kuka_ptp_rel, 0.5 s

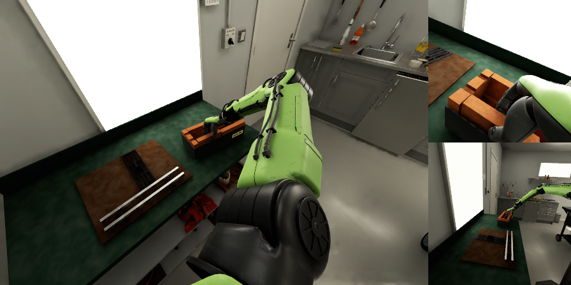R joints -49 97 70 20 119, 425 -604 115, 10 22 -97, 95 -30 3, 19, tips 17 29 124, 21 64 126, 4 62 125, -13 60 122. Torso joints 775. Base. Head -60 45. Camera 91 -73 693, 35 -62 -70, -87 -49 0

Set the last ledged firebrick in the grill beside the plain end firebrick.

PTP_REL {A1 -0.19, A2 -0.29, A3 0.18, A4 0.19, A5 -0.03}
GRIP(4.4)
